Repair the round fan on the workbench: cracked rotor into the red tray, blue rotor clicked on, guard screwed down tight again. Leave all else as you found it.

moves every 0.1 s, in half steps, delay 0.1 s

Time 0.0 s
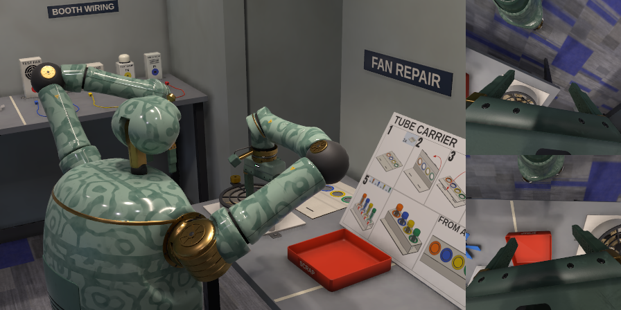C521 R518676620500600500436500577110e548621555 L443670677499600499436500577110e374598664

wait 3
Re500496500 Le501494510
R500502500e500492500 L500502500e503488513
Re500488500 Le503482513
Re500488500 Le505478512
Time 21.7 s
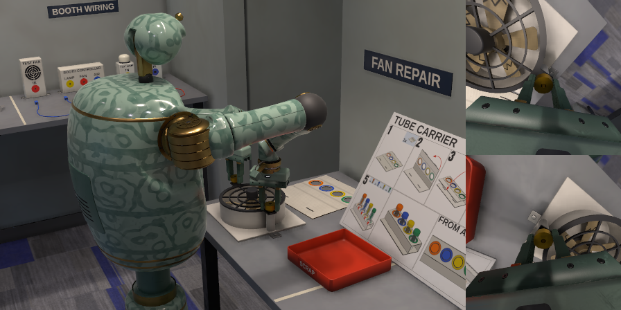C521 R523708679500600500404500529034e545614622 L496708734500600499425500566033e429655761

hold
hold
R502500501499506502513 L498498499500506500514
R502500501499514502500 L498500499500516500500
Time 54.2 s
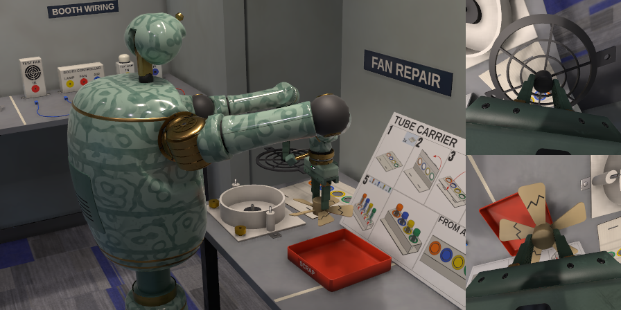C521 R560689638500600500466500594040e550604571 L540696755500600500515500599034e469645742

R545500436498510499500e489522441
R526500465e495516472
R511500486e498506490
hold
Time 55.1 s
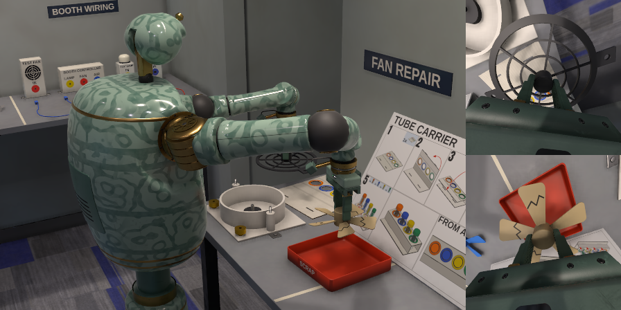C521 R569689627500600500471500596040e549607563 L540696755500600500515500599034e469645742

hold
R497506500500504500500
R497518500500506500500
R497546500
R498572499
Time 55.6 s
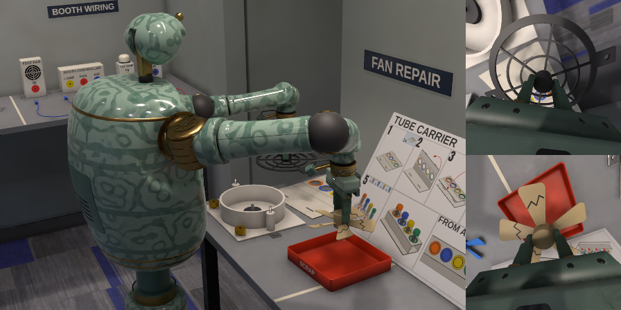C521 R568692627500600500474500596040e549608564 L540696755500600500515500599034e469645742

R498590499
R500596500
R500588500
R498574499
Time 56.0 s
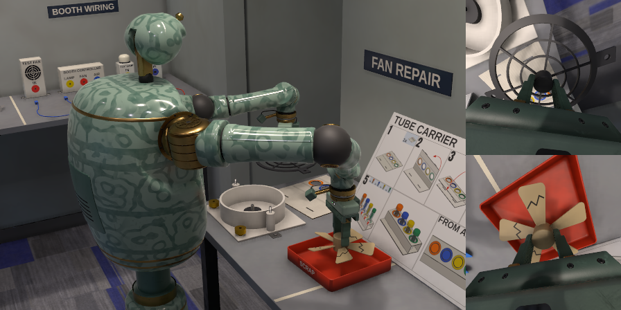C521 R568713627500600499474500596040e551619569 L540696755500600500515500599034e469645742

R498552499
R498532499
R499512502
hold
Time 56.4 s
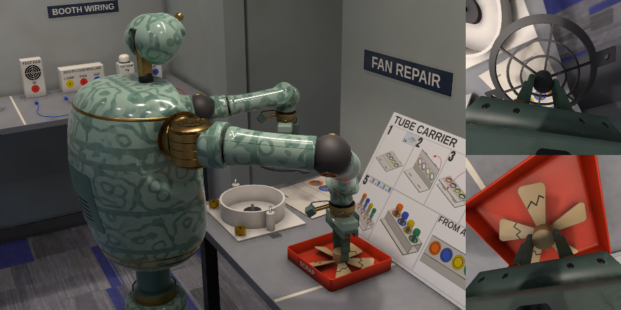C521 R568720627500600500474500596040e552624571 L540695755500600500515500599034e469645742

hold
R498506499
hold
hold
R498508499500500500517
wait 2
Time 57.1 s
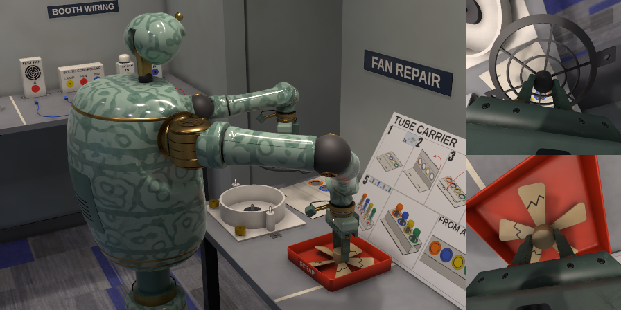C521 R568721627500600500473500596056e552624571 L540696755500600500515500599034e469645742

hold
R497492500
R498486499
R500466500
